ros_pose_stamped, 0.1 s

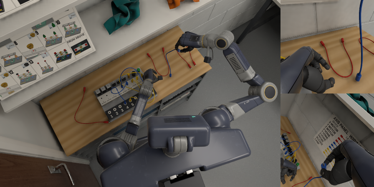R 490 -235 423, 19 23 -96, 59 75 29, 3, tips 15 34 124, 16 58 125, 7 45 63, -10 43 56, -22 42 51. L 523 -154 69, 8 -61 -79, -99 -13 0, 12, tips 15 -28 124, 15 -66 125, 6 -43 74, -10 -40 66, -21 -39 59. Base. Camera -8 133 1444, 31 -10 -95, -30 -96 1
right_pose: {position: {x: 0.4895, y: -0.2355, z: 0.4226}, orientation: {x: 0.324, y: 0.934, z: 0.140, w: 0.051}}
right_gripper: {position: 0.0025}
right_thumb: {thumb_x: 0.0154, thumb_y: 0.0341, thumb_z: 0.1237}
right_index: {index_x: 0.0159, index_y: 0.0583, index_z: 0.1250}
right_middle: {middle_x: 0.0068, middle_y: 0.0451, middle_z: 0.0632}
right_ring: {ring_x: -0.0098, ring_y: 0.0433, ring_z: 0.0562}
right_little: {little_x: -0.0219, little_y: 0.0422, little_z: 0.0508}
left_pose: {position: {x: 0.5232, y: -0.1538, z: 0.0694}, orientation: {x: 0.710, y: -0.626, z: 0.243, w: 0.213}}
left_gripper: {position: 0.0116}
left_thumb: {thumb_x: 0.0146, thumb_y: -0.0279, thumb_z: 0.1242}
left_index: {index_x: 0.0151, index_y: -0.0657, index_z: 0.1254}
left_middle: {middle_x: 0.0061, middle_y: -0.0433, middle_z: 0.0739}
left_ring: {ring_x: -0.0098, ring_y: -0.0403, ring_z: 0.0659}
left_little: {little_x: -0.0213, little_y: -0.0394, little_z: 0.0592}
base: {forward: 0.0000, left: 0.0000, turn_left: 0.000}

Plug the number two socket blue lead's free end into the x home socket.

right_pose: {position: {x: 0.4895, y: -0.2355, z: 0.4226}, orientation: {x: 0.324, y: 0.934, z: 0.140, w: 0.052}}
right_gripper: {position: 0.0000}
right_thumb: {thumb_x: 0.0161, thumb_y: 0.0407, thumb_z: 0.1221}
right_index: {index_x: 0.0169, index_y: 0.0520, index_z: 0.1230}
right_middle: {middle_x: 0.0066, middle_y: 0.0444, middle_z: 0.0632}
right_ring: {ring_x: -0.0099, ring_y: 0.0435, ring_z: 0.0561}
right_little: {little_x: -0.0212, little_y: 0.0413, little_z: 0.0516}
left_gripper: {position: 0.0119}
left_thumb: {thumb_x: 0.0145, thumb_y: -0.0280, thumb_z: 0.1242}
left_index: {index_x: 0.0149, index_y: -0.0654, index_z: 0.1254}
left_middle: {middle_x: 0.0059, middle_y: -0.0432, middle_z: 0.0732}
left_ring: {ring_x: -0.0098, ring_y: -0.0404, ring_z: 0.0660}
left_little: {little_x: -0.0211, little_y: -0.0394, little_z: 0.0592}
